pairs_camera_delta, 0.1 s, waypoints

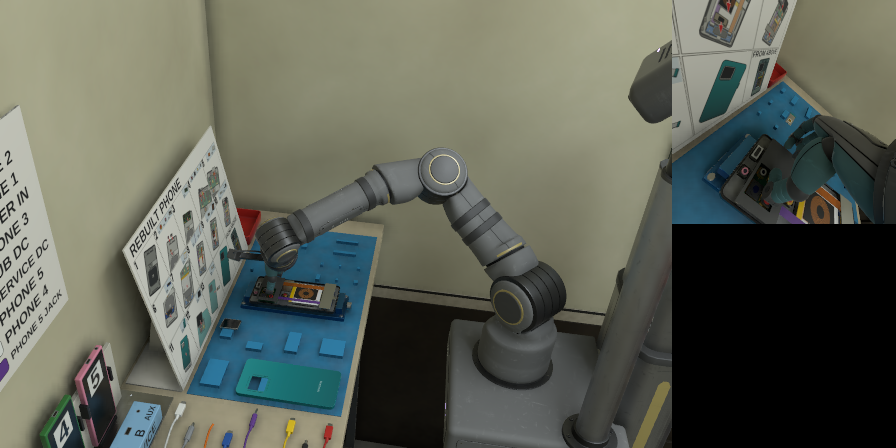R -126 119 1400, -17 81 57, 18 -54 82, 20, tips 13 16 91, 14 60 92, 5 37 58. Base. Camera 928, 3 -82 -57

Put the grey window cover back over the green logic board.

rotation rx=-0.1 ry=+0.4 rz=+0.3 grip=+3 thumb thumb_x=+0 thumb_y=-2 thumb_z=+0 index index_x=+0 index_y=+3 index_z=+0 middle middle_x=+0 middle_y=+0 middle_z=+0 | base forward=+0 left=+0 turn_left=+0.0
